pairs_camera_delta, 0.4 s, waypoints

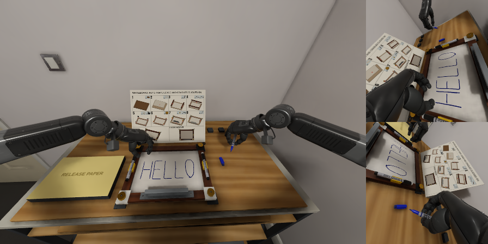R 238 95 575, 7 71 70, -86 -32 40, 6, tips 15 36 124, 23 57 125, 7 57 125, -10 43 56, -22 42 51. L -171 133 525, -1 81 58, -81 33 -48, 26, tips 15 -26 124, 23 -67 125, 6 -68 125, -10 -40 66, -21 -39 59. Base. Head -8 30. Camera 532, 1 -81 -59

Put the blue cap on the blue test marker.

R: position x=+76 y=-8 z=-7 rotation rx=-7.0 ry=+6.5 rz=+10.5 grip=-6 thumb thumb_x=+3 thumb_y=+22 thumb_z=-9 index index_x=-2 index_y=-12 index_z=-5 middle middle_x=-1 middle_y=-10 middle_z=-5 ring ring_x=+0 ring_y=+0 ring_z=+0 little little_x=+1 little_y=-1 little_z=+0 | L: position x=+105 y=-4 z=+7 rotation rx=+0.2 ry=+6.7 rz=+4.9 grip=+1 thumb thumb_x=+0 thumb_y=+0 thumb_z=+0 index index_x=+0 index_y=+0 index_z=+0 middle middle_x=+0 middle_y=+0 middle_z=+0 ring ring_x=+0 ring_y=+0 ring_z=-1 little little_x=+0 little_y=+0 little_z=+0 | base forward=+0 left=+0 turn_left=+0.0 | head pan=-0.1 tilt=+0.0
